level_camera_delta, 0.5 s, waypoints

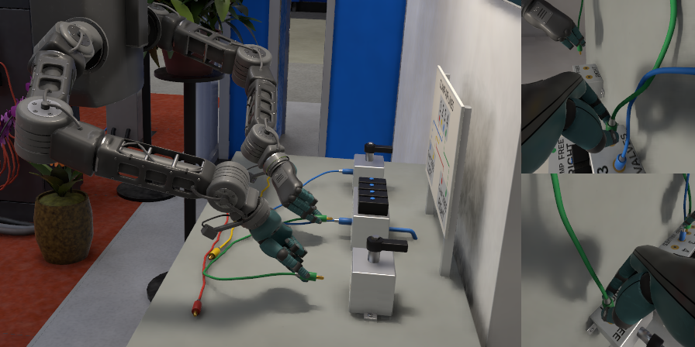R 97 611 1176, 68 56 -48, 19 50 85, 3, tips 9 34 123, 16 58 125, 7 46 62, -10 44 56. L 146 611 1466, 79 61 -7, 11 -3 99, 2, tips 15 -35 124, 16 -60 125, 6 -45 62, -10 -43 56. Base. Camera 1518, 1 33 94, 100 -3 0

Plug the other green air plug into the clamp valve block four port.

R530514501494474502497t502514496i502487496m500500500r500500500 L519516481501517501498t505470486i506529485m500500500r500500500 B500500500
